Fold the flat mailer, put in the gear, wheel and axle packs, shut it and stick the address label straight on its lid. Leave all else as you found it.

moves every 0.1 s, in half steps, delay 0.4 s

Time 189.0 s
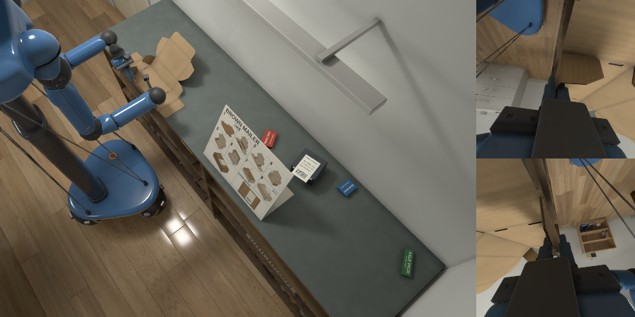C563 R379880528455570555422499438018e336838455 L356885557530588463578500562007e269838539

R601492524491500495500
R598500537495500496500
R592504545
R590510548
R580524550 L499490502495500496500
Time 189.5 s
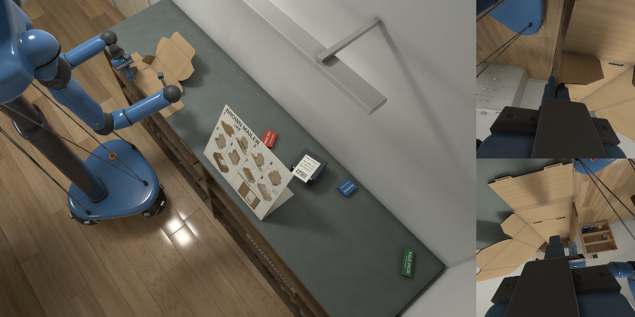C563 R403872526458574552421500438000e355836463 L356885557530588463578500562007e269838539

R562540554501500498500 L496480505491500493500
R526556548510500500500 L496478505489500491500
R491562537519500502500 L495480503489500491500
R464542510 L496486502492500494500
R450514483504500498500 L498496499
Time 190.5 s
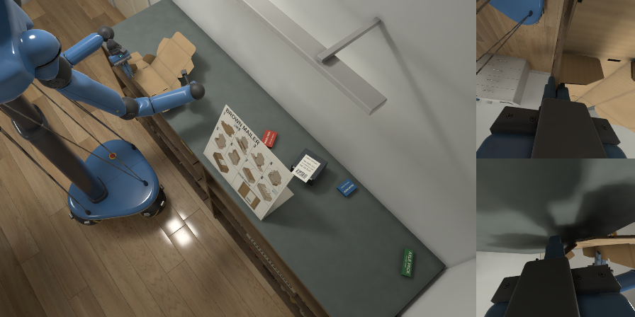C563 R418887541460570558423508437000e371830472 L355881557534584457578500562007e269838539

R467480494501492463500 L500504500
R462478506500494464500
R462478519499496463500 L500500500
R464484533493496464500
R468492541490498467500
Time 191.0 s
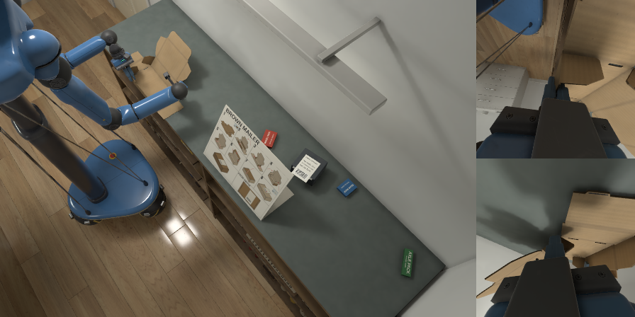C563 R411884538481579557435533432000e353837464 L356885557530588463579500562007e269838539

R481496528495500481500
hold
hold
hold
R500500500500498500500
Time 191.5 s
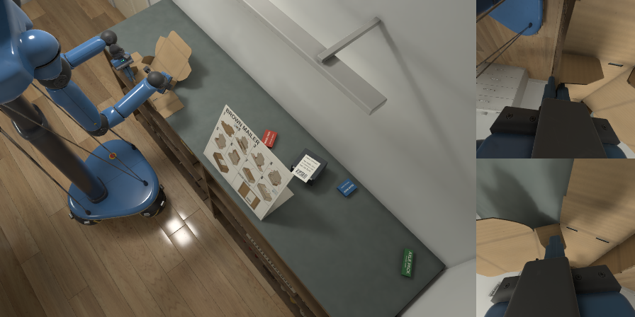C563 R402880546504585553449547428000e342838459 L356885557530588463578499562007e269838539

R499504504498500496500
R493514525491500485500
R488524544485500473500
R494534549484502469500
R500538536484500472500
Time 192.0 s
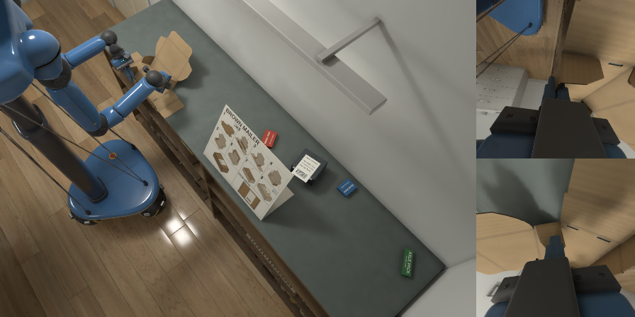C563 R402880546505585552450547428000e342838459 L356885557530588463578499562007e269838539

R479520488491488488500
R453500440501476508500
R449490419505472517500
R458490418505470517500
R476494420503468515500
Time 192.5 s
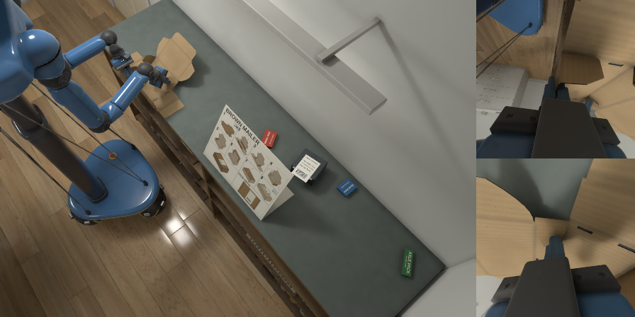C563 R399888553523588541463547420000e342838462 L356885557530588463578500562007e269838539

R498498425504468514500
R521500422501472511500
R536500419498474509500
R534500418498476506500
R520500419498478503500
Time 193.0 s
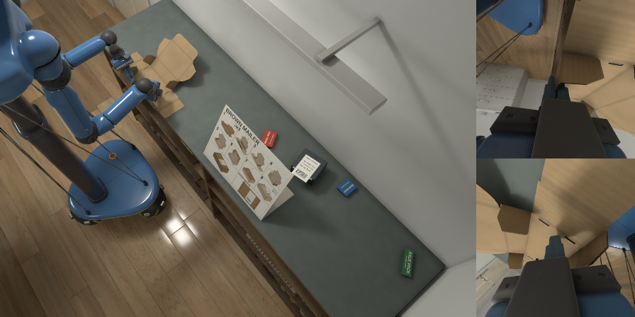C563 R390886531497588548480547414000e332838450 L356884556530588463578499562007e269838539

R481500434496478499500
R443500455498478496500
R434502496500486497500
R446502533500492497500
R486502547500490497500
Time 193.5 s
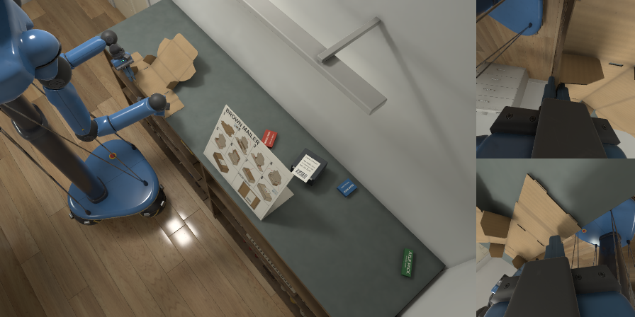C563 R394886510483588544498545411000e331838453 L356885557530588463578499562007e269838539

R526502548501484496500
R541500558502474494500
R535500568502468494500
R511498570501466493500
R486498566498466493500
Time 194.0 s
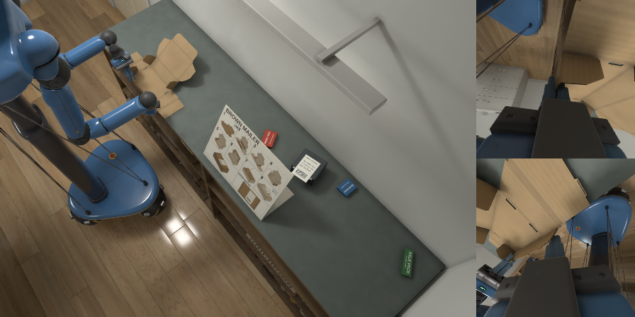C563 R386887517481589542512544411000e330838451 L356884557530588464578499562007e269838539

R466498552492466494500
R455498538488466496500
R447498519487468497500
R451498504490474497500
R486488502502488491500
